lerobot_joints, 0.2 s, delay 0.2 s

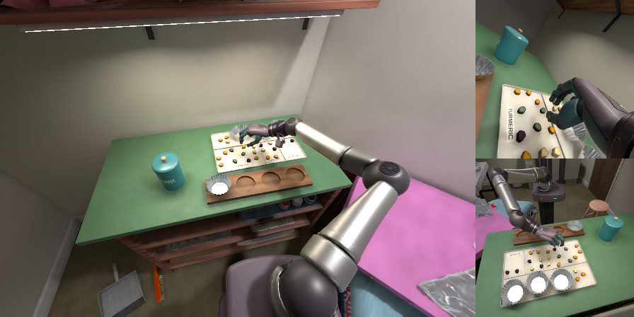R joints 50 77 78 78 -12 45 -77, 645 82 109, 15 44 -89, 31 83 47, 20, tips 15 29 124, 23 65 125, 6 64 125, -10 40 66, -21 39 59. Torso joints 645. Base. Camera 22 149 690, 67 -3 -74, -5 -100 0
{"j1.pos": 49.6, "j2.pos": 77.4, "j3.pos": 77.5, "j4.pos": 78.4, "j5.pos": -11.6, "j6.pos": 44.6, "j7.pos": -76.8, "grip.pos": 21, "thumb_x.pos": 15.2, "thumb_y.pos": 29.3, "thumb_z.pos": 124.1, "index_x.pos": 23.4, "index_y.pos": 64.5, "index_z.pos": 125.2, "middle_x.pos": 6.1, "middle_y.pos": 64.2, "middle_z.pos": 125.4, "ring_x.pos": -9.8, "ring_y.pos": 40.1, "ring_z.pos": 66.0, "little_x.pos": -21.0, "little_y.pos": 39.0, "little_z.pos": 59.4, "t1.pos": 645.4, "forward.pos": 0.0, "left.pos": 0.0, "turn_left.pos": 0.0}

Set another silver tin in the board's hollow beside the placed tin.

{"j1.pos": 42.2, "j2.pos": 76.1, "j3.pos": 70.8, "j4.pos": 67.0, "j5.pos": -11.0, "j6.pos": 28.7, "j7.pos": -67.1, "grip.pos": 21, "thumb_x.pos": 15.3, "thumb_y.pos": 29.2, "thumb_z.pos": 124.1, "index_x.pos": 23.4, "index_y.pos": 64.6, "index_z.pos": 125.1, "middle_x.pos": 6.0, "middle_y.pos": 64.3, "middle_z.pos": 125.4, "ring_x.pos": -9.8, "ring_y.pos": 40.0, "ring_z.pos": 66.0, "little_x.pos": -21.6, "little_y.pos": 38.8, "little_z.pos": 59.6, "t1.pos": 645.4, "forward.pos": 0.1, "left.pos": 0.0, "turn_left.pos": 0.0}
